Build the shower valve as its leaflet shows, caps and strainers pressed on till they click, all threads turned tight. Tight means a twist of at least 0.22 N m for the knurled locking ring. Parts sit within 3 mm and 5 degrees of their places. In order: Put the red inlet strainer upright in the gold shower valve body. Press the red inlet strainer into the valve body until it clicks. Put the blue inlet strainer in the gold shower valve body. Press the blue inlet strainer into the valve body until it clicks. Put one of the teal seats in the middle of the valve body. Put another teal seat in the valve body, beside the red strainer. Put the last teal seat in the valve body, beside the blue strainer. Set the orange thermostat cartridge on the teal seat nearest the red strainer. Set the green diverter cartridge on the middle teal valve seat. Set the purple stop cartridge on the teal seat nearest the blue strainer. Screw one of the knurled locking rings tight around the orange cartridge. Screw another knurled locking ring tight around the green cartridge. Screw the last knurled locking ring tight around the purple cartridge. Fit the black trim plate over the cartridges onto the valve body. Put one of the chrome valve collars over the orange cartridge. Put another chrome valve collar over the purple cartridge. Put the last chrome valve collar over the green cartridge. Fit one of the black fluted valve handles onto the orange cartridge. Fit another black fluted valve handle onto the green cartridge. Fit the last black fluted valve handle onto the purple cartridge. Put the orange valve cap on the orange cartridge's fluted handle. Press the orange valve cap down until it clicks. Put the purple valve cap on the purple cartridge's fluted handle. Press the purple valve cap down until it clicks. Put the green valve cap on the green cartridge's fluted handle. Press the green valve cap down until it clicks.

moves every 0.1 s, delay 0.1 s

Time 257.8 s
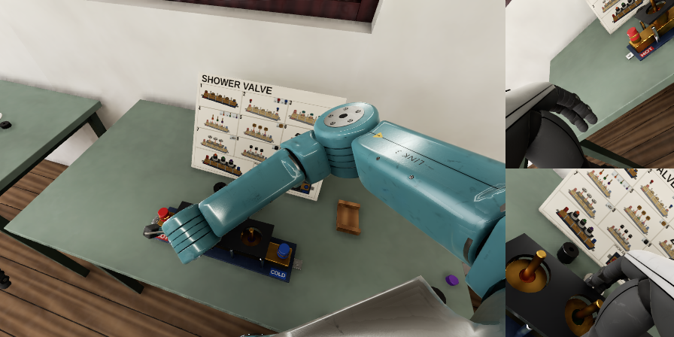C550 R482632318496600502530499595078t515500625i524594628m507592625e540564321 L386616273500600500487500401056t515489624i524418626m506417625e374533187 E481550

hold
hold
hold
R500498500
R500497500
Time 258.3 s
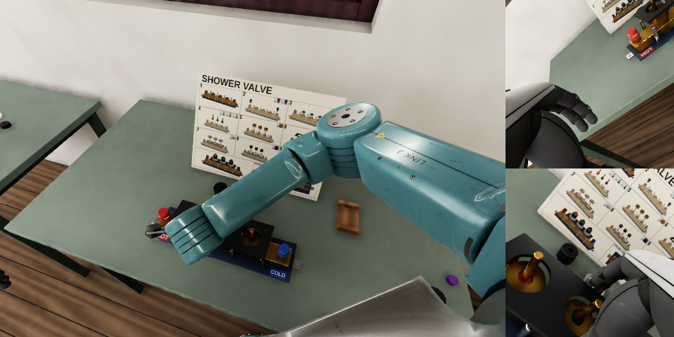C550 R482631318494600503531499595078t515500625i524594628m507592625e541564321 L386616273500600500487500401056t515489624i524418626m506417625e374533187 E481550

R500501500
R500506500500499501500
R500506500
R501503500
R500502500
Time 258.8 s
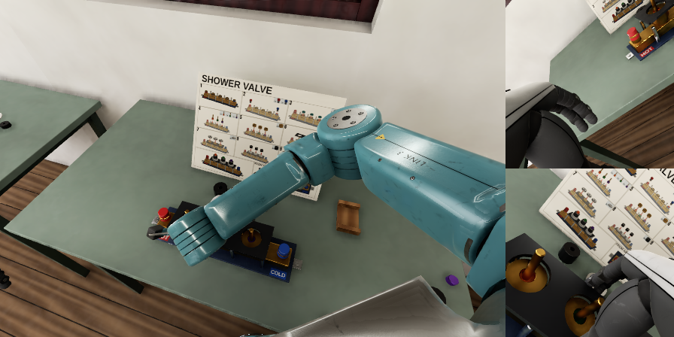C550 R482633319493600503530499595078t515500625i524594628m507592625e541565320 L386616273500600500487500401056t515489624i524418626m506417625e374533187 E481550

R500503500
R500503500
R500502500
R500501500
R500501500
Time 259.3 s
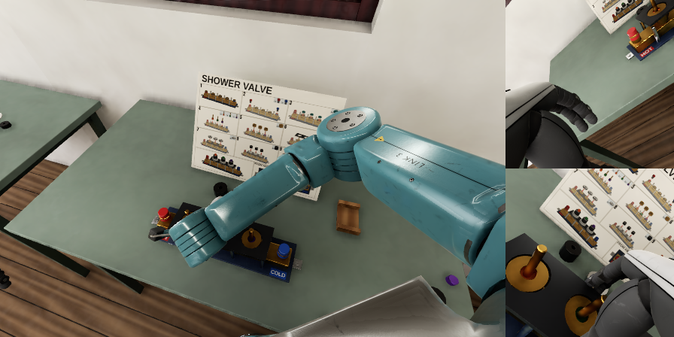C550 R482634319493600503530499595078t515500625i524594628m507592625e541566320 L386616273500600500487500401056t515489624i524418626m506417625e374533187 E481550

hold
R499500500
R499500500
R499500499
R501500499
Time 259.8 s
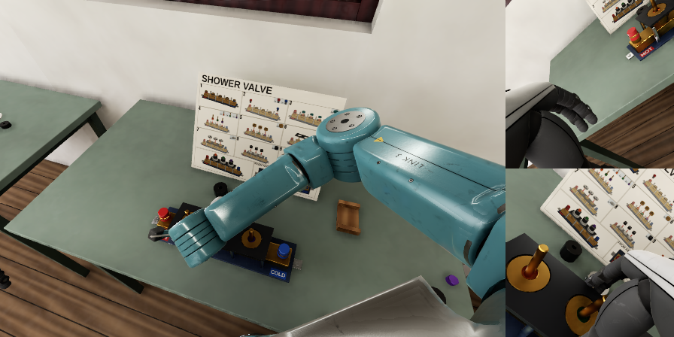C550 R482635319493600503530499595078t515500625i524594628m507592625e541566320 L386616273500600500487500401056t515489624i524418626m506417625e374533187 E481550

R502500499
R502501500
R501501501
R500501502
R499500501e497497501
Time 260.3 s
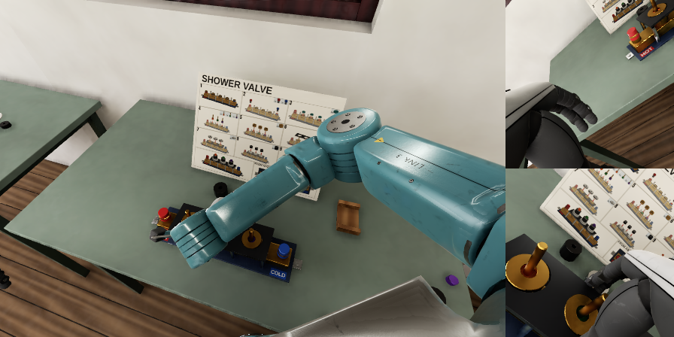C550 R483635319493600503530499595078t515500625i524594628m507592625e542566320 L386616273500600500487500401056t515489624i524418626m506417625e374533187 E481550

R498500499
R498500499
R500501500
R501502500
R501504500
